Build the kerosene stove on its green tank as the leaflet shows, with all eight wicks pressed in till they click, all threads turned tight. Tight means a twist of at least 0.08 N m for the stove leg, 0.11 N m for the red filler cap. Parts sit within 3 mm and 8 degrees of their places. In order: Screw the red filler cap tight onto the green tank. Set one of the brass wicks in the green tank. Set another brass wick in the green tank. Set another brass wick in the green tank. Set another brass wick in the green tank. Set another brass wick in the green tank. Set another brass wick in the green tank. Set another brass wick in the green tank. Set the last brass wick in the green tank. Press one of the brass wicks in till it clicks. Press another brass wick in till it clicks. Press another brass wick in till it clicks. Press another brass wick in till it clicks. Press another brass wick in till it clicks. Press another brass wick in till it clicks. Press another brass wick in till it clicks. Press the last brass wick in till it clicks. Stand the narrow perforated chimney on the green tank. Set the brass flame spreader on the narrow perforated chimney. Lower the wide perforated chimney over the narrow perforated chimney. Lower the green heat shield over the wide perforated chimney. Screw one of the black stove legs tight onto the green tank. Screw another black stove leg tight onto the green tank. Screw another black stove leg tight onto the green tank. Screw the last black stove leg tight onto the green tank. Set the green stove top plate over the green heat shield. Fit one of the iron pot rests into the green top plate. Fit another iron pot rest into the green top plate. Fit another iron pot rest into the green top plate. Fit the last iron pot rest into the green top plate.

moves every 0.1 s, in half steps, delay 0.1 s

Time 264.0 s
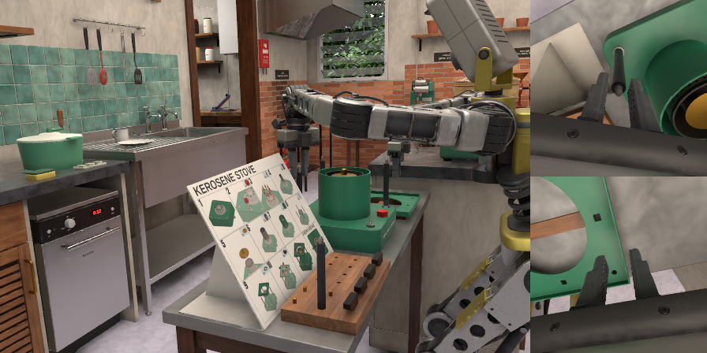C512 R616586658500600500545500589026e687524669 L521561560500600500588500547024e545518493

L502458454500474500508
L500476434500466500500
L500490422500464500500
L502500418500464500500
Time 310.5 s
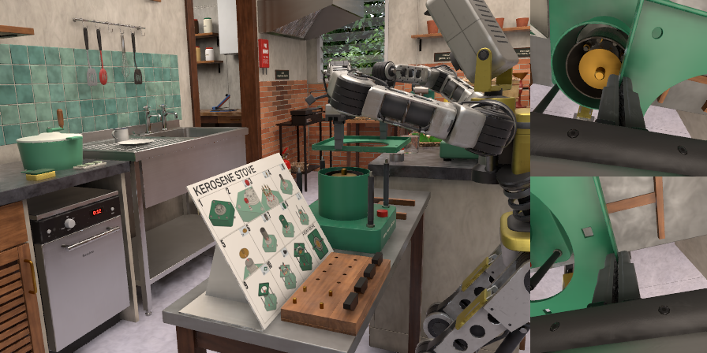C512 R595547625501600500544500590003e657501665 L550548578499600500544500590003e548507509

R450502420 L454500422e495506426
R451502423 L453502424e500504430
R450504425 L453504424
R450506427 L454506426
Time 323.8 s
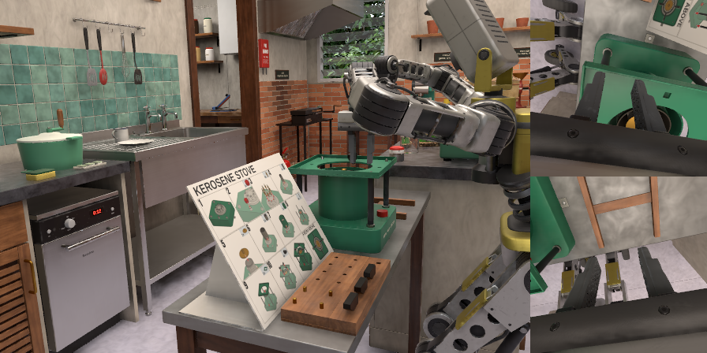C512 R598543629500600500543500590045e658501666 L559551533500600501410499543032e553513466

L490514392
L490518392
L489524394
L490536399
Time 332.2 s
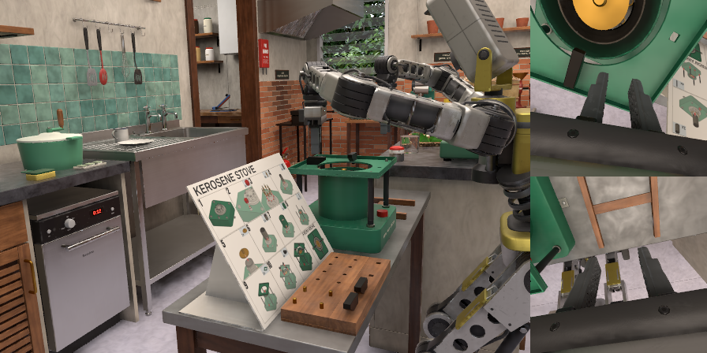C512 R598543629500600500543500590045e658501666 L534548564499600500478500402025e547507494

L514518390498464499500
L513520392500464500500
L513518392501466498500
L513518392499466497500
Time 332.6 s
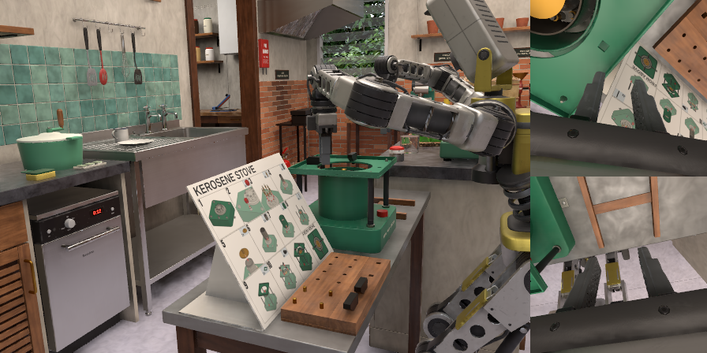C512 R598543629500600500543500590045e658501666 L537552540499600501505501400032e551511470

L513518392498466499500
L513518392498464499500
L513518392498464499500
L513518392500466500500
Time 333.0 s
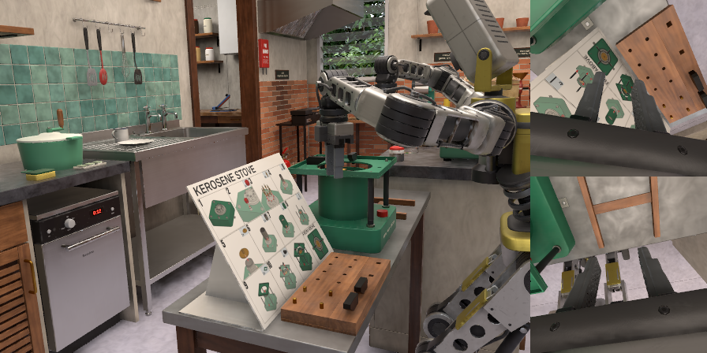C512 R598543629500600500543500590045e658501666 L540556516500600500532500405032e562518449

L513520392500466500500
L512526394498466499500
L511536398498466499500
L511546404498466499500
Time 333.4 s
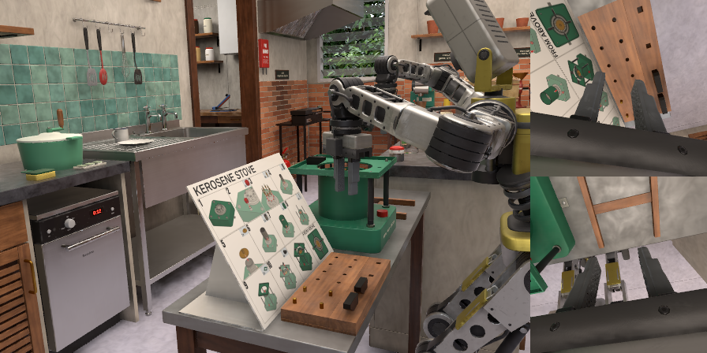C512 R598543629500600500543500590045e658501666 L543561492500600500555501417032e580526434

L510560412500466500500e581536469
L510576425500466500500e577534474
L506590441500466500500e564522482
L505598457498464499500e544510490
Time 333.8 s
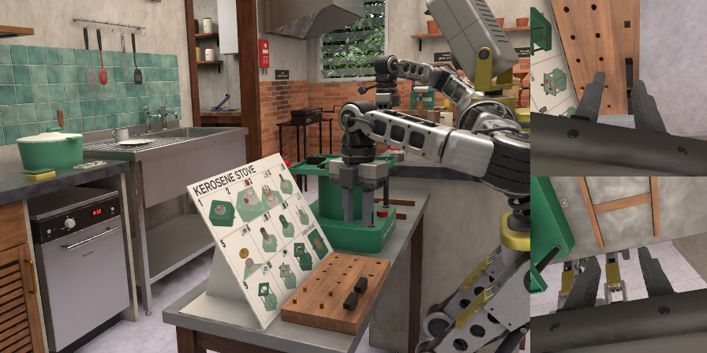C512 R598543629500600500543500590045e658501666 L545574473500600501575501434032e598534426

L502602477498464499500e524500494
L501596490500472500500e507496498
L501576496500486500500e497502501
L500550500e498500499
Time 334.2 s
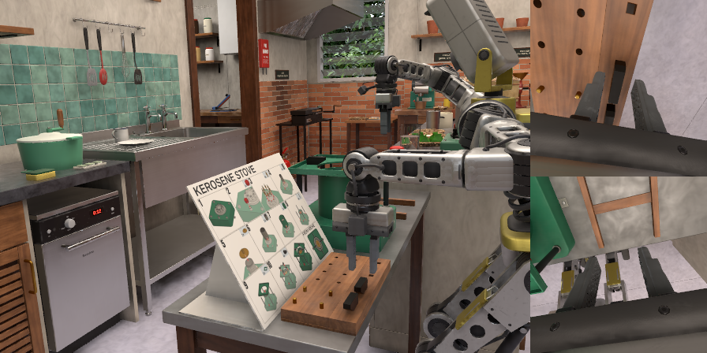C512 R598543629500600500543500590045e658501666 L546596466501600500589499455032e604535425

L500524500
hold
hold
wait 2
L499498502500500500468
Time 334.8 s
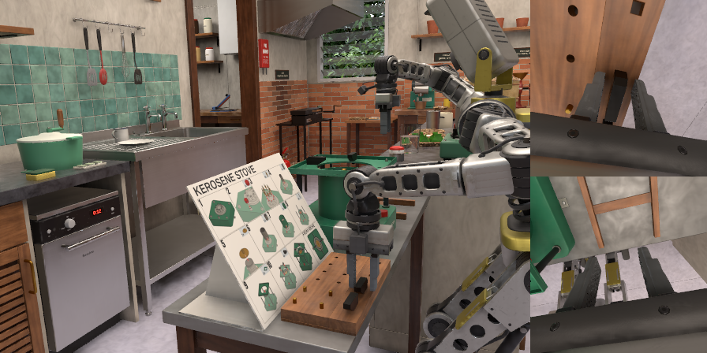C512 R598543629500600500543500590045e658501666 L546603466500600500590500457032e603535425

hold
L500500500
hold
L500494500
L500480500
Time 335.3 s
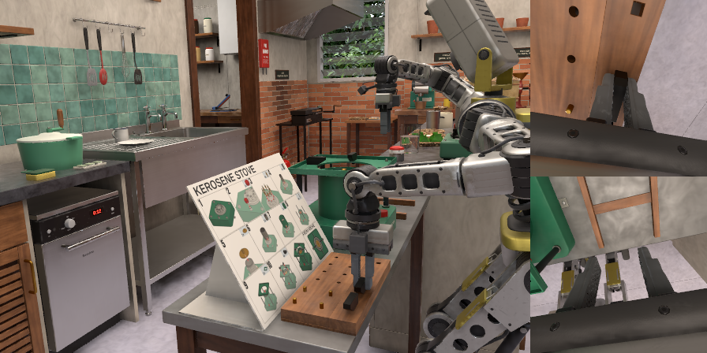C512 R598543629500600500543500590045e658501666 L546603466500600500590500457013e603535425

L499458502500506500500
L501426504500520500500
L507402511500532500500
L513396524500536500500e491502501
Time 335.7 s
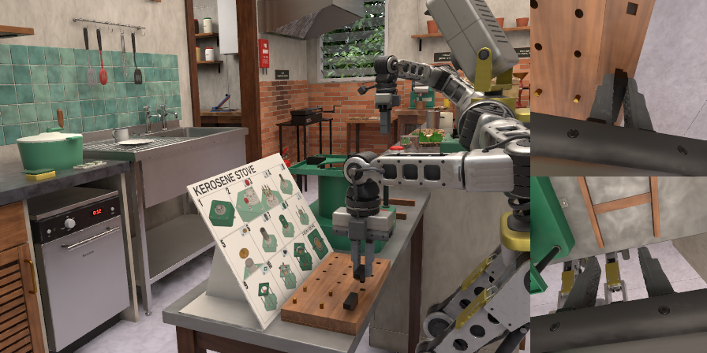C512 R598543629500600500543500590045e658501666 L546593467500600500587500450013e604535424

L518402538500538500500e475502506
L525410554498540499500e458494510
L533422567498540499500
L538436579501538498500
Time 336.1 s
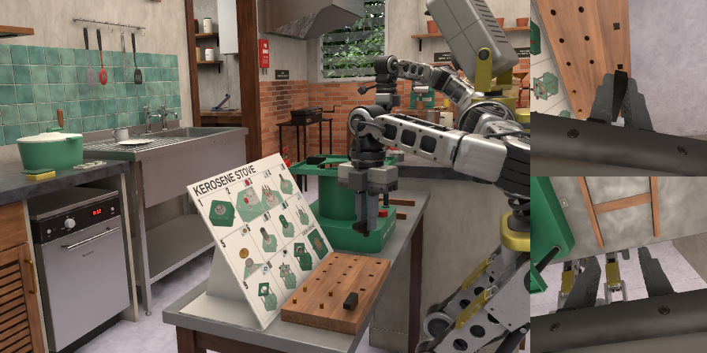C512 R598543629500600500543500590045e658501666 L550571475500600500569500428013e599535426

L541450587501538498500
L545460595500538500500
L546468597502538501500
L546472597503538499500
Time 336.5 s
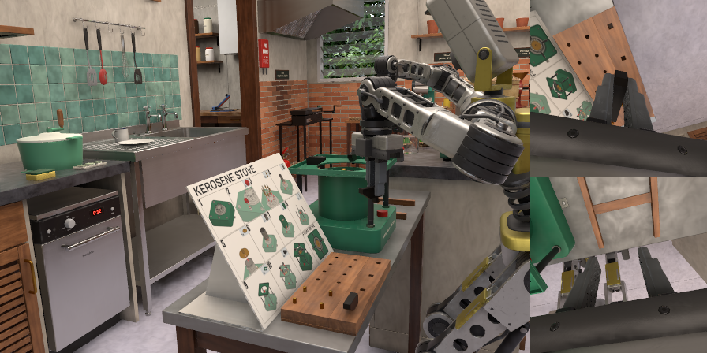C512 R598543629500600500543500590045e658501666 L559559493499600499545499411013e585528431

L545474599501538498500
L544476603501538498500e417436579
L541476604501538498500
L537474605503538499500
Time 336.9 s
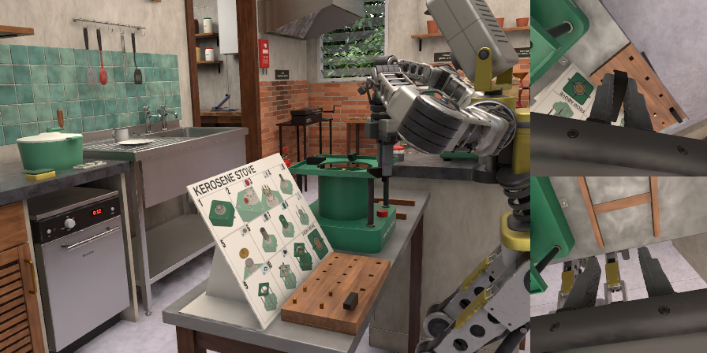C512 R598543629500600500543500590045e658501666 L569553515499600499517499401013e566516445

L530476606503538499500
L523476608501538498500
L518476610501538498500e468456620
L509482612503538499500
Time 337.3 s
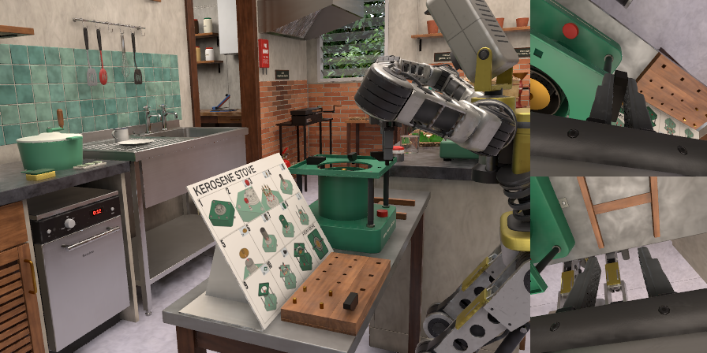C512 R598543629500600500543500590045e658501666 L576548537500600499487499401013e553504470

L502496601503536499500
L498520576502530501500
L497534550502522501500
L498532525
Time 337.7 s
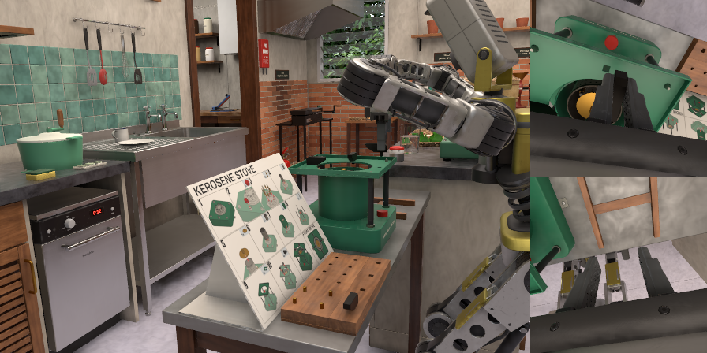C512 R598543629500600500543500590045e658501666 L577547558500600499461499408013e550501492

L498520506
L500508500502500501500
hold
hold
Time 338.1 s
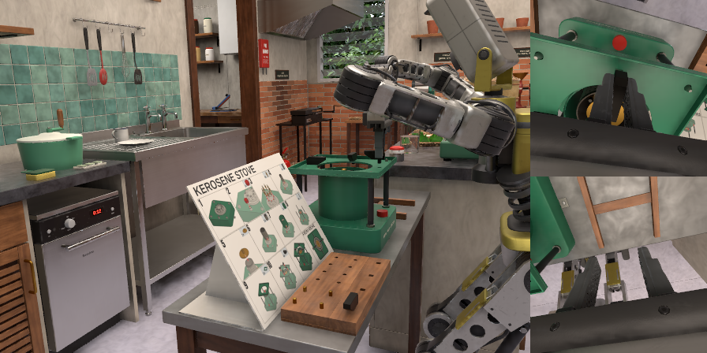C512 R598543629500600500543500590045e658501666 L577552561500600500457500410013e549503495

L498508499
L498516499
L501520498
L500518500
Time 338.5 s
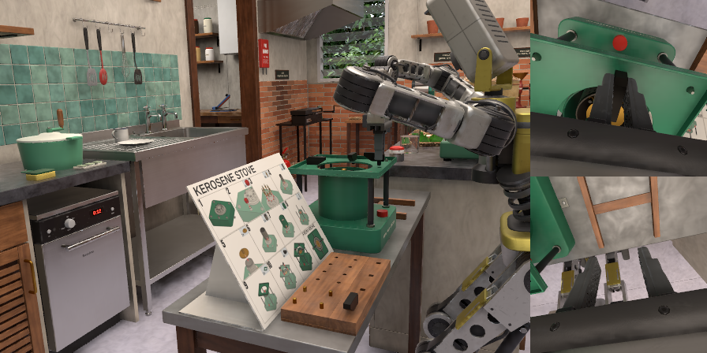C512 R598543629500600500543500590045e658501666 L577554561500600500457500410013e548504495

L500516500
L500516500
L500512500
hold
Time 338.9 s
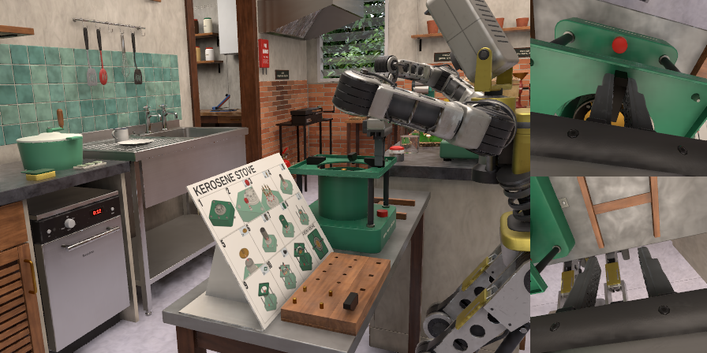C512 R598543629500600500543500590045e658501666 L577558561500600500457500410013e548506495

hold
L500500500
hold
hold
hold
L500500500500500500512
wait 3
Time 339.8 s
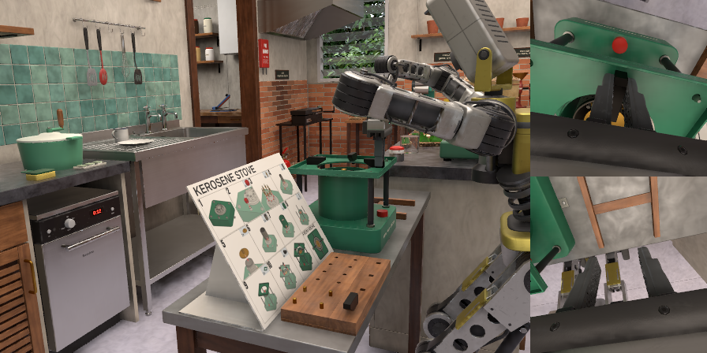C512 R598543629500600500543500590045e658501666 L577558561500600500457500410013e548506495

hold
hold
L500492500
L500474500
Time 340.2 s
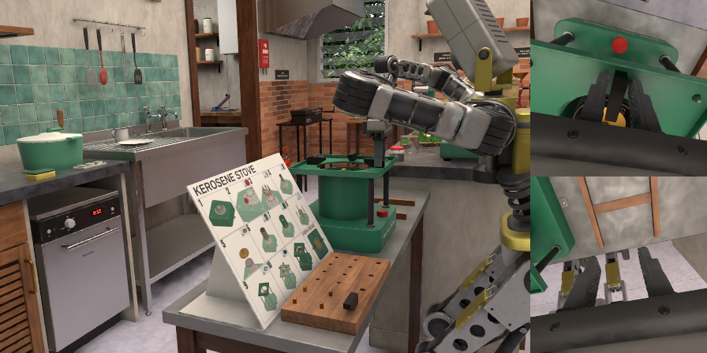C512 R598543629500600500543500590045e658501666 L577558561500600500457500410025e548506495

L498456493500496500500
L492446474500486500500
L482454449500476500507
L472476424500470500500
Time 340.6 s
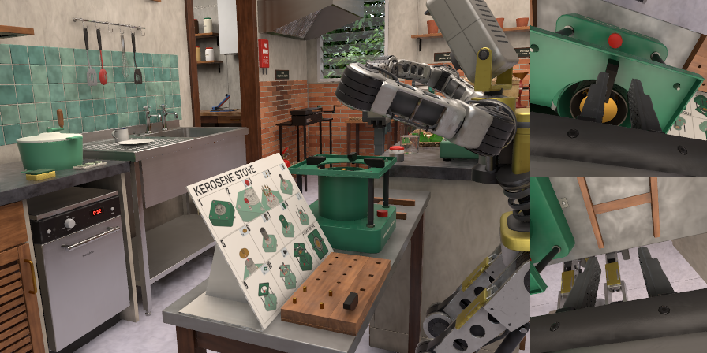C512 R598543629500600500543500590045e658501666 L575548557500600500464500407025e549502492

L467500408498466499500
L465516401498464499500
L465524401500466500500
L465530402500466500500e545540393
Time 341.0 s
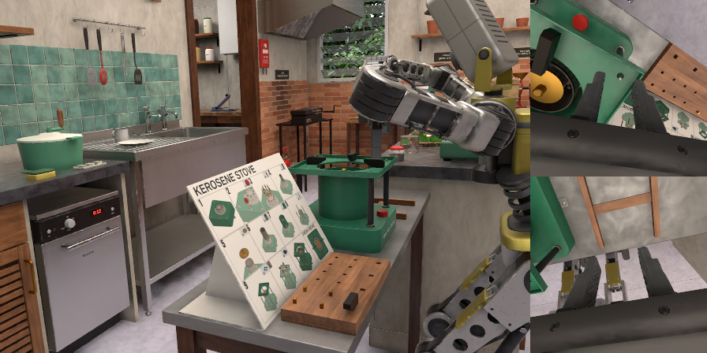C512 R598543629500600500543500590045e658501666 L568548537500600500489500401032e553506471

L467532403498466499500
L466532405498466499500
L466532405500466500500
L467532403499464502500
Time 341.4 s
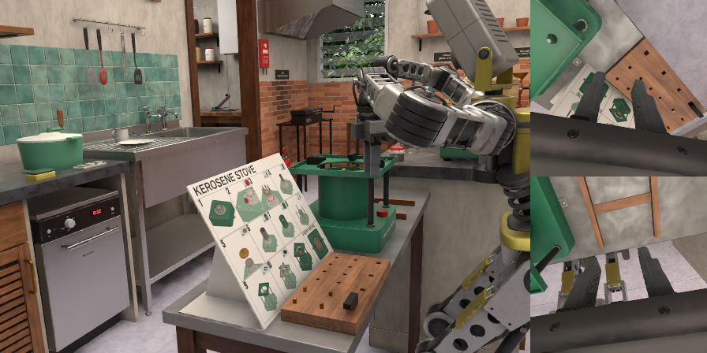C512 R598543629500600500543500590045e658501666 L561554518500600500512500401032e564516448

L467532403497464501500
L467532403498466499500
L466532405500466500500
L466532405499466502500
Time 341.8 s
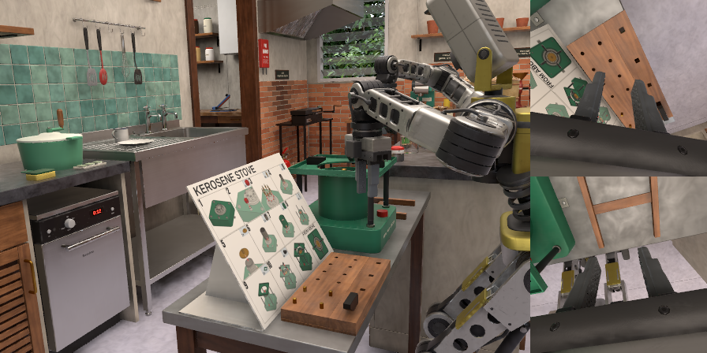C512 R598543629500600500543500590045e658501666 L554562497500600500538500407032e581527433

L466534405497466501500e564532476
L466536405498466499500
L465538407500466500500
L466546409499464502500
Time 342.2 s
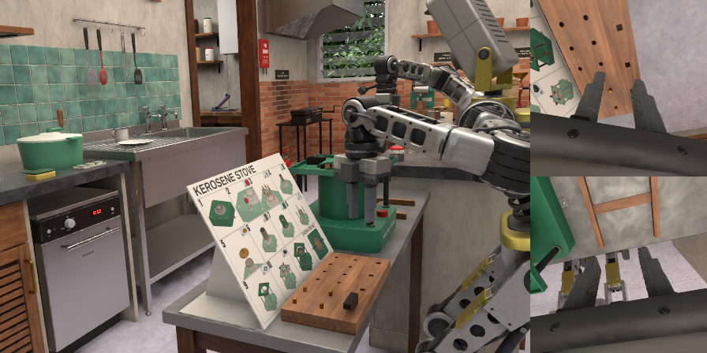C512 R598543629500600500543500590045e658501666 L547569475501600500561500421032e596533426

L469554415499464502500
L473564422499466502500
L476576436498466499500e516508497
L482588455498466499500
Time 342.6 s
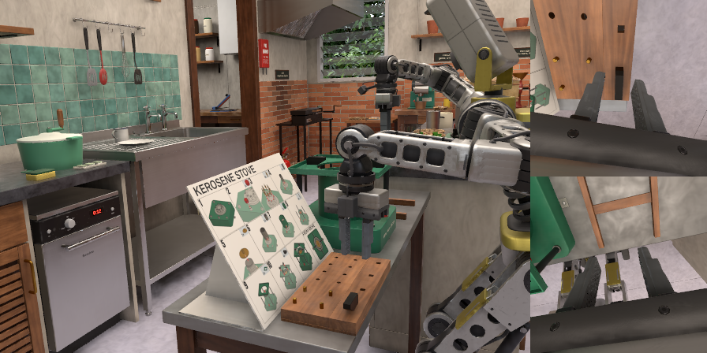C512 R598543629500600500543500590045e658501666 L540581456500600501580500440032e604534424

L486588474499472502500
L493572489499486502500
L499550497
L500524500
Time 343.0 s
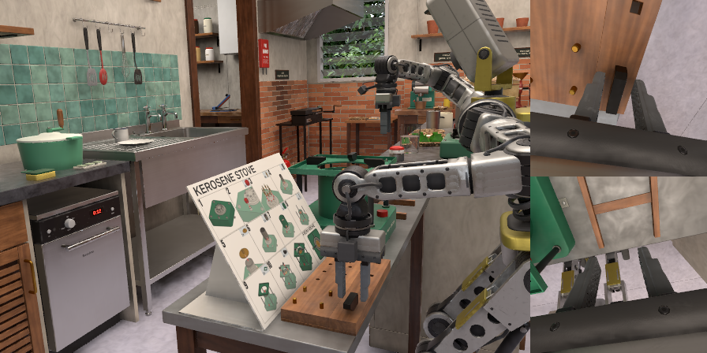C512 R598543629500600500543500590045e658501666 L537600449501600500590499457032e604535424

hold
hold
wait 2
L501500503500500500468
hold
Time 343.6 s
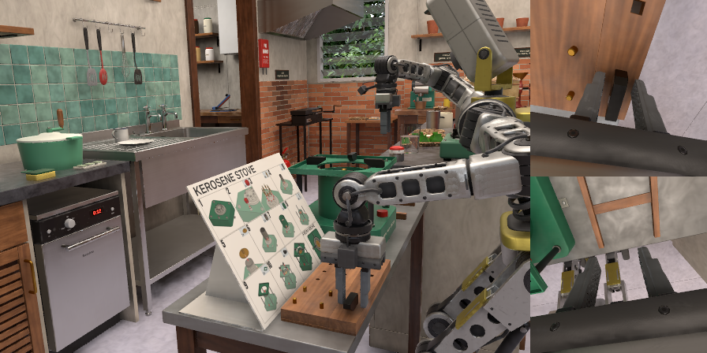C512 R598543629500600500543500590045e658501666 L537603449500600500590500456032e604534425

L500500500
hold
L500494500
L500480500
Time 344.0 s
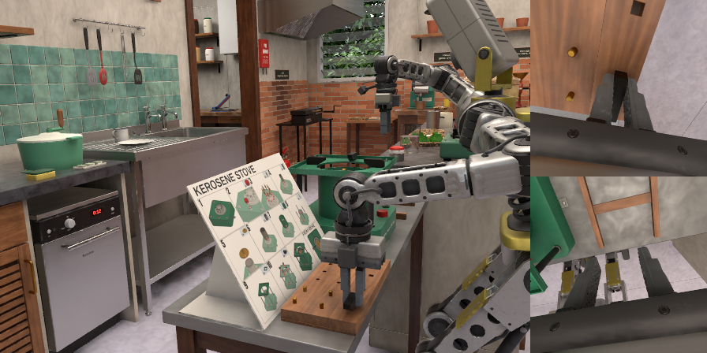C512 R598543629500600500543500590045e658501666 L537603449500600500590500456013e604534425

L499466504500506500500
L500460513500520500500
L501460522500532500500
L501462528500536500500e496504501
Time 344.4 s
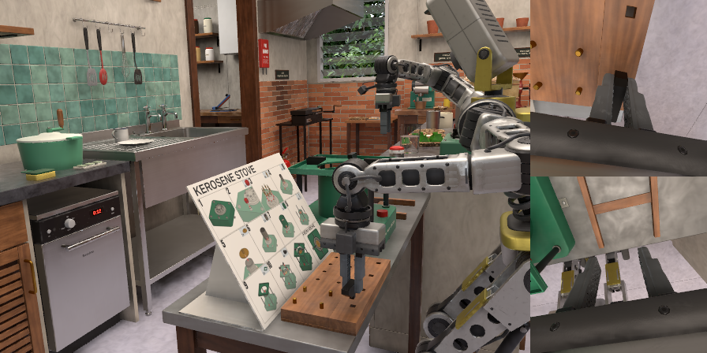C512 R598543629500600500543500590045e658501666 L537595451500600500585500448013e604534424

L502466535500538500500e489504502
L502470537500538500500e486502503
L503472539500536500500
L502474541500536500500
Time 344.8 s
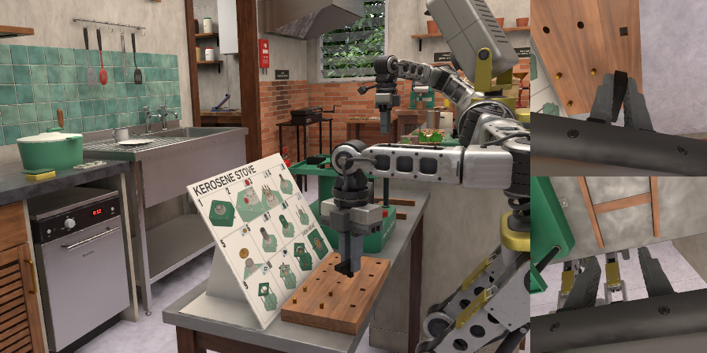C512 R598543629500600500543500590045e658501666 L538588459500600500567500425013e602535425

L503476539500536500500
L503476539501536498500
L502476541501538498500
L502478543500538500500
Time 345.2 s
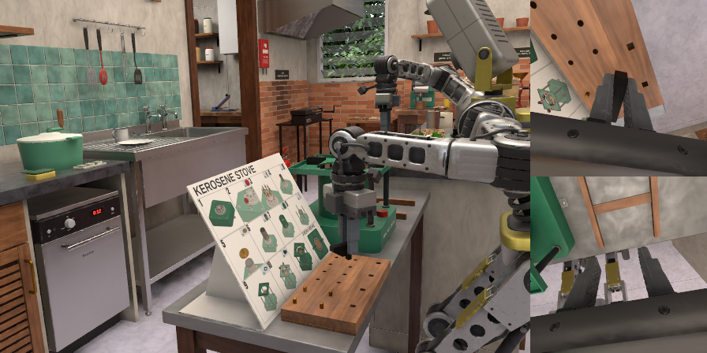C512 R598543629500600500543500590045e658501666 L539583468500600500543500410013e598533426

L502478543500536500500
L502478541500536500500
L502478541502536501500
L502478543502536501500
